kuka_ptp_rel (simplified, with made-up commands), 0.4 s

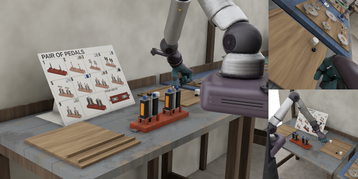R joints 34 48 -10 101 119 -31 -59, 374 -408 882, 0 0 -100, -29 -96 0, 15, tips 17 26 107, 17 68 108, 7 43 74, -10 40 66, -21 39 60. Torso joints 736. Base. Camera -82 1117 1261, 40 -89 -24, -91 -41 1

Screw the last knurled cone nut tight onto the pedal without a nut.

PTP_REL {A1 10.40, A2 12.20, A3 3.65, A4 -22.15, A5 11.63, A6 -14.44, A7 -3.55}
GRIP(14.9)
